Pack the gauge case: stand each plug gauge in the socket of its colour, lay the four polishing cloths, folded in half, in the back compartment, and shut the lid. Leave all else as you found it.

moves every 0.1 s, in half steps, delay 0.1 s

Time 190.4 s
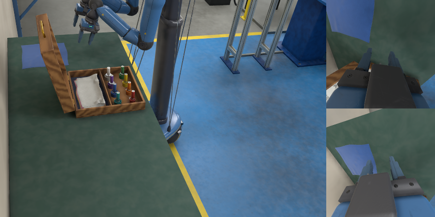C540 R400760735472596490590530531050e473742781 L415760690472596490590530531050e500742680

R471508491501502496500 L471508491501502496500
R462510487501502496500 L460510486502502494500
R458512485502502494500 L455512484502502494500
R452514485502502494500 L451514482502502494500
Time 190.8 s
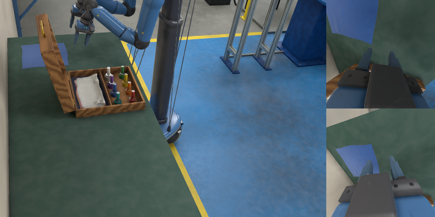C540 R394762732475596492591527530050e468742778 L409762687475597492592526530050e495741680

R451516482503502493500 L449516482502500494500
R449518482503500493500 L447518481503500493500
R445520480503500493500 L444520479503502493500
R444522479501502492500 L442520479501502492500
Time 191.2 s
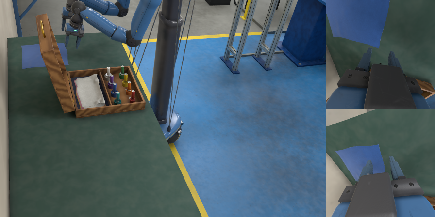C540 R382766729480598494593521530050e458741771 L397766683480598494593520530050e484739680

R442522479501502492500 L442522479502500490500
R442522479504500491500 L442522479504500491500
R444522479504500491500 L442522479503500493500
R444522478504500491500 L444522479503500493500
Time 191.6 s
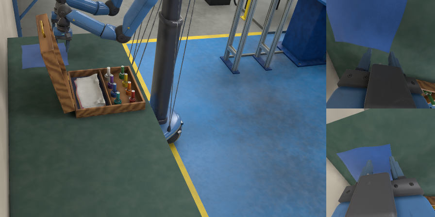C540 R369771724488599497595513530050e445738764 L384771679488599496595513530050e470734679

R444522478502500490500 L444522479504500491500
R447522481501500492500 L448524479504500491500
R451524482503500493500 L452524481503500493500
R459524484503500493500 L459524484503500493500
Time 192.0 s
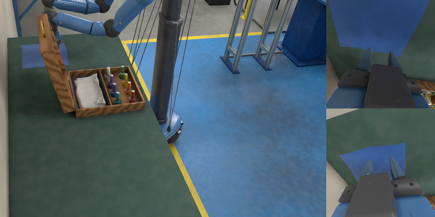C540 R357777720495600499595505530050e431732758 L371777674495600499595505530050e455726677

R467524487502500494500 L468526489502500494500
R476526490 L475528492500500496500
R483526493501500498500 L483524493
R490516498 L493514497500500500500
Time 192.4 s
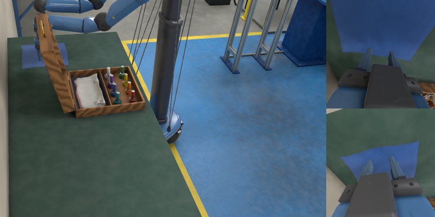C540 R350783717499600500595500530050e422725754 L364783672500600500595500530050e445717675

L498504499
hold
hold
R501508498 L502510501
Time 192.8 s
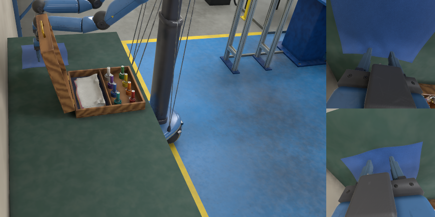C540 R349784717500600500595500530050e420724753 L364784672500600500595500530050e443715675

R500518500 L500520500
R500520500 L500520500
R500518500 L500516500
R500512500 L500512500
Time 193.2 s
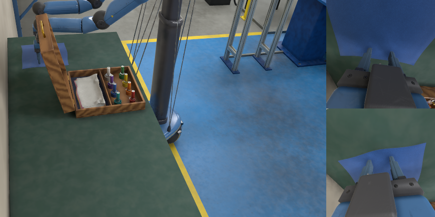C540 R349788717500600500595500530050e420724753 L364788672500600500595500530050e442715675

R500508500 L500508500
hold
R502504501 L500504500
L500504500
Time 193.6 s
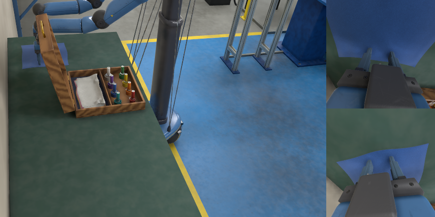C540 R349789717500600500595500530050e420724753 L364789672500600500595500530050e442714675

hold
R500504500500498500492 L500504500501500498492
hold
hold
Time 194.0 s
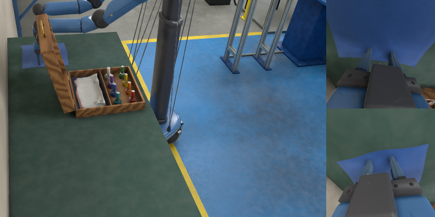C540 R349789717499600500595500531050e420724753 L364789672501600500595499530050e441713675

hold
R500504500
hold
hold
R500504500500500500493 L502504501500500500493
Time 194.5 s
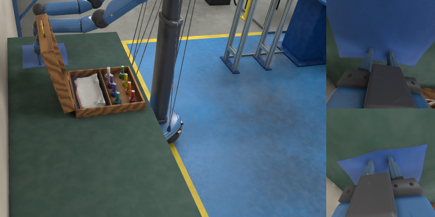C540 R349789717499600500595500531042e420724753 L363789672500600500595500530042e441713675

hold
hold
hold
R500504500500500500492 L500504500500500500493
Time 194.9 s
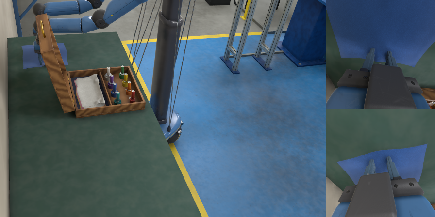C540 R349789717500600500595500531036e420724753 L363789672500600500595500530036e441713675

hold
hold
hold
R498504499500500500493 L501504498500500500492
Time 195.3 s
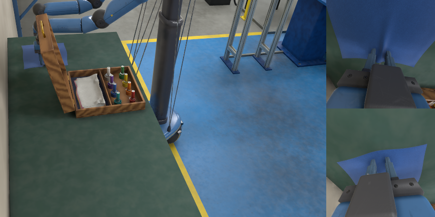C540 R349789717500600500595500531028e420724753 L364789672500600500595500530029e441713675

hold
hold
hold
R500504500500500500490 L500504500501500498492
R500504500500500500490
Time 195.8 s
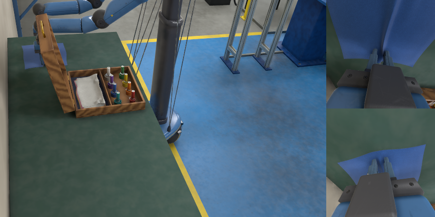C540 R349789717500600500595500531015e420724753 L364789672500600500595500530015e441714675

hold
hold
R500504500500500500494 L500504500500500500493
R500504500500500500494 L500504500500500500493
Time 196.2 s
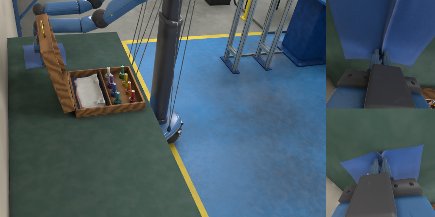C540 R349789717499600500595500531012e420724753 L363789672500600500595500530008e441713675

R500504500500500500494 L503504499
hold
hold
L501504498500500500490
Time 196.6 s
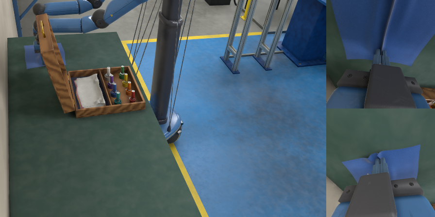C540 R349789717499600500595501531003e420724753 L363789672500600500595500530006e441713675

hold
hold
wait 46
R500492500 L503496499
R500480500 L503484499
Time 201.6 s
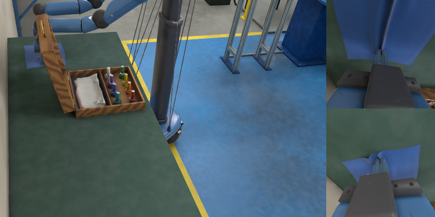C540 R349789717499600500595501531003e420724753 L363789672500600500595500530003e441714675

R500470500500500500495 L503474497500500500500
R502466501499500502500 L503466499499500502500
R502462501499500504500 L504462501499498504500
R503462503499500504500 L502462501499500504500
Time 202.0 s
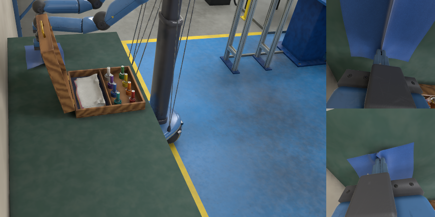C540 R349784717499600500595501531003e421725753 L364784671499600500595501530002e444716675

R503460503499500504500 L502460501498500506500
R502460501498500506500 L502460501498500506500
R502458501497500507500 L503458499497500507500
R504458501498500510500 L504456500496500509500
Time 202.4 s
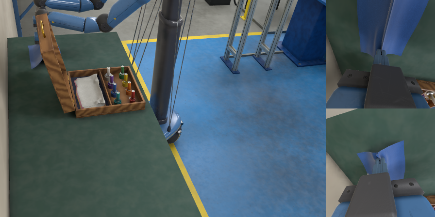C540 R350775717495600498595505530002e423726754 L364775672495600499595505530002e447719676

R509458504497500512500 L509458504496500511500
R512456507496500516500 L513456505494500515500
R516456509495500517500 L516458504495500517500
R518458509493500519500 L520458504495500517500
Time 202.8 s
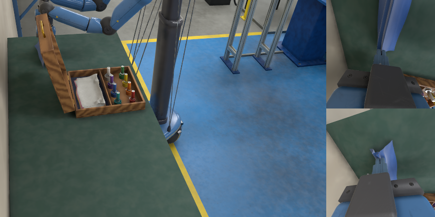C540 R351765718486599496594515530002e428729756 L365765672485599495594515530002e452724677

R520460508493500517500 L522460505493500517500
R522464509496500516500 L525464508494498515500
R525466512497500514500 L529466509495498513500
R531468515497500512500 L532466511496500511500
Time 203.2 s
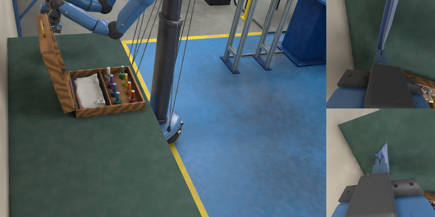C540 R356756719473596491591529529002e435734760 L370756674473596492591528530002e461729678

R534468516498500510500 L538468513496500511500
R537472515498500510500 L542472515496498509500
R539476516498500510500 L542478515497498507500
R539480516497500507500 L540480514495498507500
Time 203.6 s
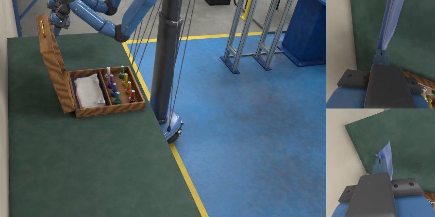C540 R363749722465593488588537529002e443737763 L378749677464593489588537529002e469734680

R536484517498500506500 L538484513495498507500
R534486516500500506500 L538486513498500506500
R535488514500498506500 L538490513498500506500
R533492513498498506500 L536492512498498506500
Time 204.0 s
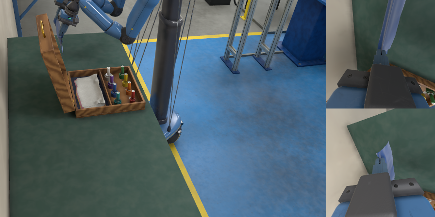C540 R372745725460590486586543529002e450740767 L387745680460591487586543529002e477737681

R532494513499500504500 L532492511
R530494512 L530494510497500501500
R527496513501500503500 L529496509497500503500
R522498511500500504500 L523498507
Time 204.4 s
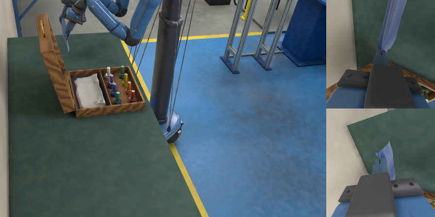C540 R379743728457589485584546529002e457741770 L395743683457589486584546529002e483739681

R512498507 L513500505
hold
hold
hold
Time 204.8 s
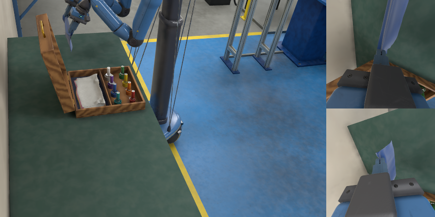C540 R383743729455588485583547529002e460742772 L398743684456588485584547528002e486740682

L499500497
hold
hold
hold
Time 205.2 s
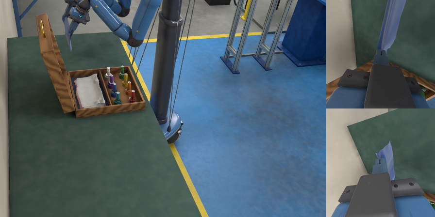C540 R382743729455588485583547529002e460742772 L398743684456588485584547528002e486740682

hold
hold
hold
hold
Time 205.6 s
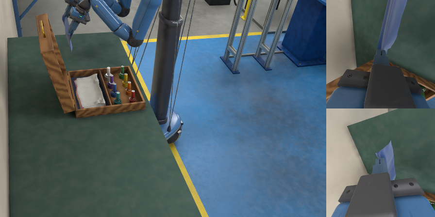C540 R382743729455588485583547529002e460742772 L398743684456588485584547528002e486740682

B500501500
B500506500
B500514500
B499522500
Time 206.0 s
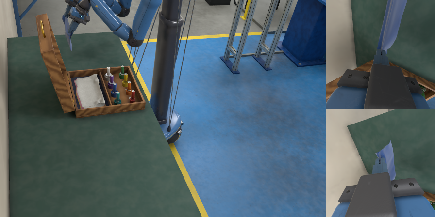C540 R383743729455588485583547529002e460742771 L398743683456588485584547528002e486740681

B499529500
B499536500
B499542500
B498547500
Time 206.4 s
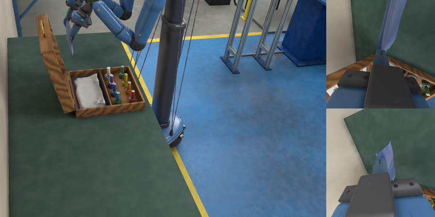C540 R387743717455588485583547529002e465742760 L403743672456588485584547528002e491740669

B498550500
B498554500
B499557500
B499559500
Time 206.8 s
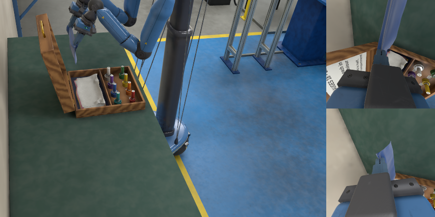C540 R396743697455588485583547529002e474742739 L412743651456588485584547528002e500740649

B498559501
R498502499 B498559501
B498558500
B498555500
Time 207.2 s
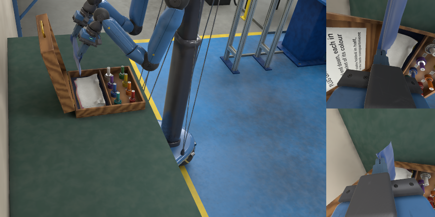C540 R406743672455588485583547529002e484742715 L422743626456588485584547529002e510740624

B498551500
B499547500
B499543500
B499537500
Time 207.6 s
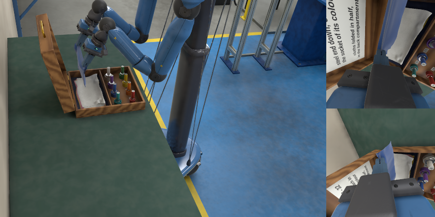C540 R416743650455588485583547529002e493742694 L431743605456588485584547529002e519740603

B499531500
B499524500
B500517500
B500509500
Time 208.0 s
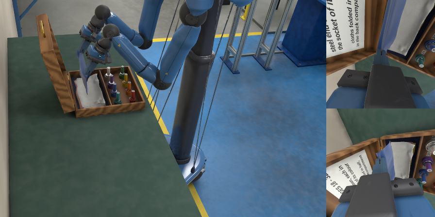C540 R421743637455588485583547529002e499742680 L437743591456588485584547529002e525740590

hold
hold
hold
hold
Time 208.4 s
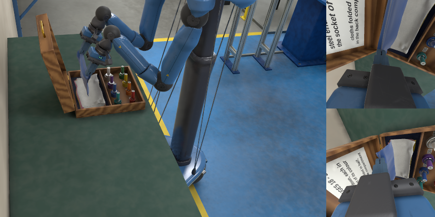C540 R422743635455588485583547529002e499742678 L437743590456588485584547529002e526740588

hold
hold
R501500498500500500500 L501500498500500500500
hold
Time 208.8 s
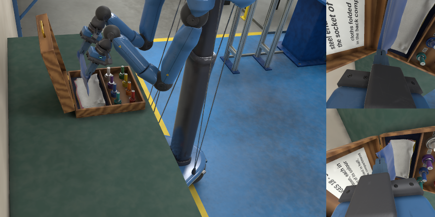C540 R422743635455588485583547529002e499742678 L438743590456588485584547529002e526740588

hold
hold
hold
hold
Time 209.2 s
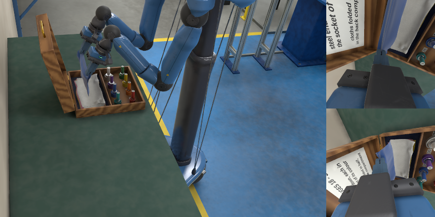C540 R422743635455588484583547529002e500742678 L438743590456588485584547529002e526740588

hold
hold
hold
R491500494 L492500493
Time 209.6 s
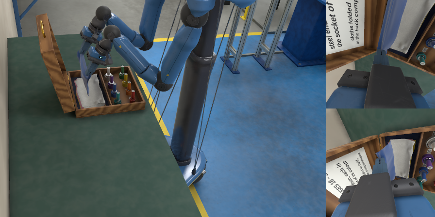C540 R422743635455588484583547529002e500742678 L438743590456588485584547529002e526740588

R486502486501502498500 L485502483
R483504482 L482504480
R482506482 L480506479
R482508482 L480510479
